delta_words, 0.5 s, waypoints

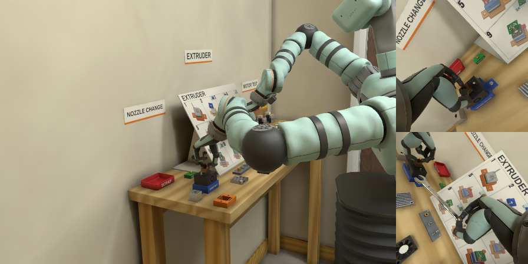R 144 281 1196, 1 100 0, -98 1 19, 0, tips 15 29 91, 15 49 92, 5 29 64. L 9 337 1011, 1 100 -2, 88 -2 -48, 5, tips 15 -28 90, 15 -52 92, 6 -38 53. Base. Camera 404, -1 22 98, 100 4 0

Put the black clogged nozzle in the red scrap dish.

R right 0t504526479i506476478m500500500 L left 2 away 2 cw 67 tipright 1 open 1t500501500i500500500m500501508 B500500500
